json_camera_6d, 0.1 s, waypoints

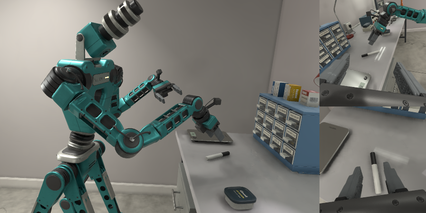R 237 123 1117, 54 64 54, 55 21 -81, 45. L 61 -54 1367, 46 44 -77, -86 43 -28, 94. Camera 1302, 7 -97 -22
{"right": {"position": [0.237, 0.123, 1.117], "rotation": [0.635, -0.734, 0.242, 0.553, 0.214, -0.805], "gripper": 0.045}, "left": {"position": [0.061, -0.054, 1.367], "rotation": [-0.206, -0.789, -0.579, -0.861, 0.427, -0.276], "gripper": 0.094}}

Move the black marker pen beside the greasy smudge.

{"done": true}
